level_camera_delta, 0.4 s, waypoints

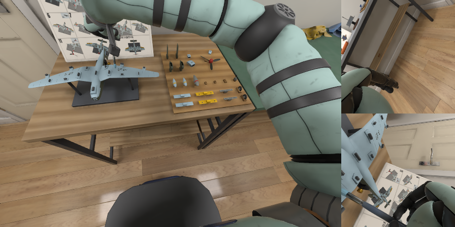R -170 213 384, 17 77 61, -97 1 25, 0, tips 15 29 91, 16 45 92, 6 37 55. L -548 411 -162, 4 98 -21, 100 -4 3, 81, tips 13 10 103, 18 -89 104, 3 -90 105. Base. Camera 1224, 5 87 49, 100 -5 0

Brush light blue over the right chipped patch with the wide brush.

R502500500501501500501t500503499i500497498m500500501 L501500500500500500500 B499501500
